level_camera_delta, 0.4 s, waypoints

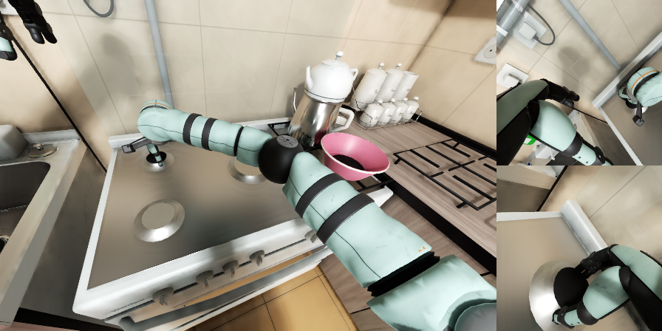R -259 382 425, -4 100 1, -62 -3 78, 58, tips 13 6 105, 18 75 106, 3 77 106. L -264 56 255, 0 100 -1, 37 0 -93, 81, tips 13 10 103, 18 -89 104, 3 -90 105. Camera 402, 7 68 73, 100 -10 0

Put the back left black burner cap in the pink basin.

R500500500500500500481t500509499i500496500m500497499 L500500500500500500500
